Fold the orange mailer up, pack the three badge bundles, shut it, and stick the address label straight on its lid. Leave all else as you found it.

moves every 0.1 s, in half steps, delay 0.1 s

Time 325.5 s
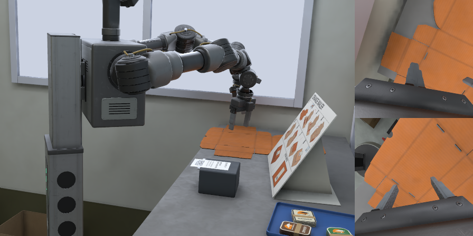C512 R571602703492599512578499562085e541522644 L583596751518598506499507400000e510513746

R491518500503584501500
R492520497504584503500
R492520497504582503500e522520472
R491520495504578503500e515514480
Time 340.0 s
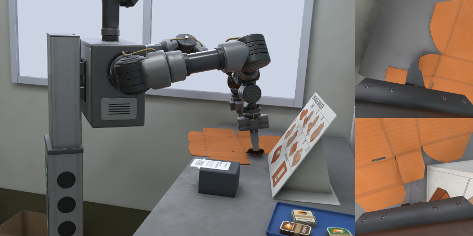C512 R581609651518598493598482499000e561515601 L581609742518598508500508400000e511522746

L502504490
hold
hold
R503514488 L502516508500500500500
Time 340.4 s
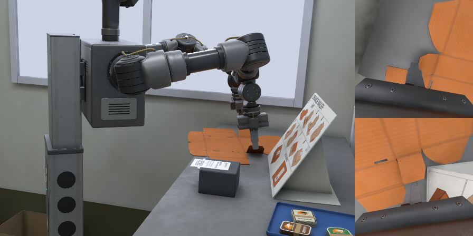C512 R581609651518598494598482499000e561515601 L581609742518598508500508400000e511522746

R504526471 L504530522
R506542471 L502544523504498500500
R502546486 L503544512504498500500
R498534501 L498530496504500500500e507512488
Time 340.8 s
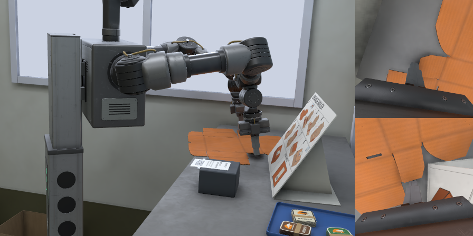C512 R581615647517598495598482499000e562518597 L582615745517598510500510400000e512526746

R500508513 L498508487
R498486519 L498486481
R500472522 L500474476497500499500
R499462531503498501500 L501464469493500499500
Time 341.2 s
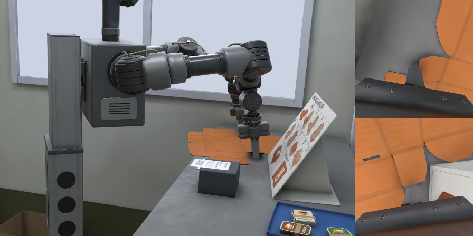C512 R581616648518598494598482499000e563520599 L582616744518598512500512401000e513526745

R498458538504498500500 L502460462489502501500
R499460549507498501500 L501462451485502501500
R501468557511498499500 L500470440483502501500
R503476563513498500500e491488524 L501478433482502500500
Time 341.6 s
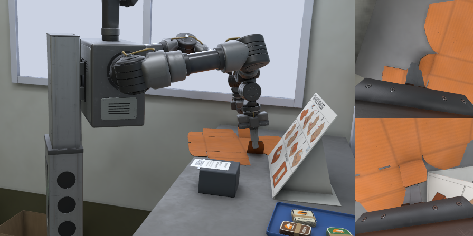C512 R581608655517598497599483500000e561516602 L582607737518598505500505400000e512521745

R501486568518498500500e493496523 L501490427480502501500
R500502569518500500500 L499504428480502501500
R500518569518500500500 L499520432480502501500
R501534557513498500500 L500534445485502501500
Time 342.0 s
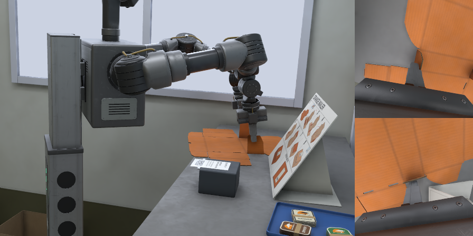C512 R581606669517598508599483498000e560515607 L582606723517598492499492400000e512521745

R501542544511498499500 L501544460491500500500
R500544529 L501546471496500500500
R500540518 L499540480
R500524509 L500522491
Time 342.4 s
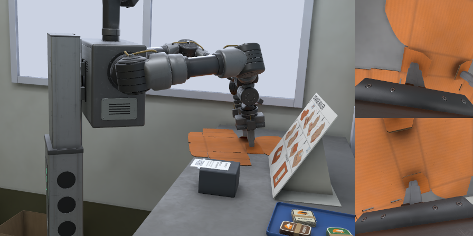C512 R582615677517598514599483498000e560524612 L582615715517598486498486401000e514529743

R498504501 L499504498
R499478489 L499478512e494476507
R501452475 L501450526
R500436458e505446455 L500434542
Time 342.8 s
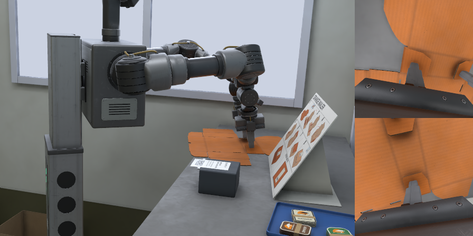C512 R582612675517598514598483498000e560522609 L582612717517597486498486401000e513525744

R498436450497500499500e504446452 L498436547502500499500
R497440448493502499500e499450465 L498440552507500501500
R492444455489502501500 L498444543512500501521
R458460478495500504500 L487460515512502501500
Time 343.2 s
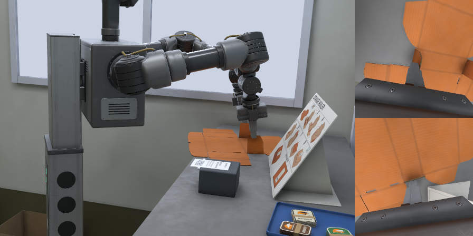C512 R581600667518598511598482498000e561514602 L582601725517598489498489401000e511519746

R419480501503500507500 L470482483509504500540
R396498519504500509500 L460496466509504500540
R393506527502498508500 L460500462507504501540
R395514535498498510500e489502547 L462502463507506501535
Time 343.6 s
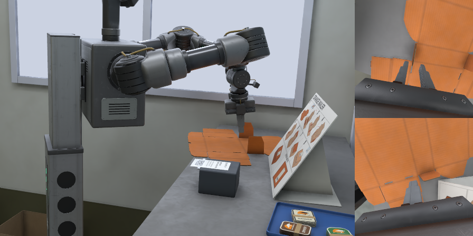C512 R565597667514598512599486498000e560510600 L576597722517598495496496400036e509514748

R397516536496500511500e485504558 L462508463505508502538
R398518537494500512500e481506567 L461524456505510502500
R397518536494500510500e476506571 L462544452505514502524
R398516537494500510500e467492575 L465560450504516500500
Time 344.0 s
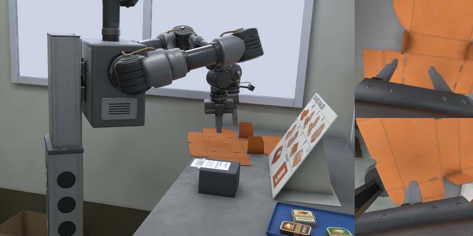C512 R545600674507599509600493499000e557511611 L568600714516599498490500400088e508513748

R398516537494500510500e462492578 L471564454504518500500
R399520535493500508500e463504575 L482544471
R402526531495500503500e461518576 L491518486
R410536521497500488500e453520582
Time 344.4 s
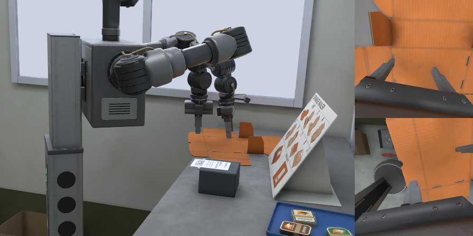C512 R522605682502600504600498499000e548511631 L563610707516599500481503402096e511519746

R422542513499500479500e442518587
R451530504500500482500
hold
hold
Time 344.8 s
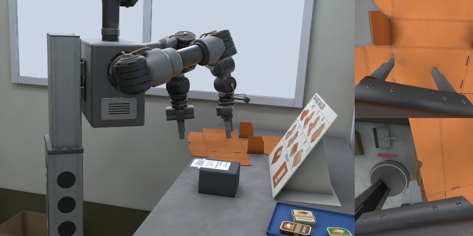C512 R511610684513599503599487499000e540514643 L563610707516599499481502402096e511519746

R504500498
L500500500
L499506494
L499516479500502500500
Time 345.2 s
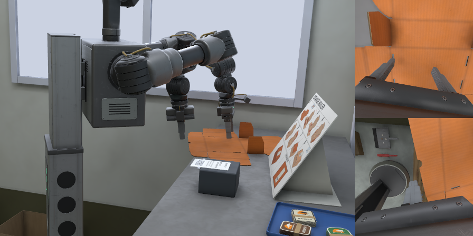C512 R511610683513599504599487499000e540514643 L563611706516599499481502402096e511519745

L501524464500504500500
L502526462
L501524469
L499520485
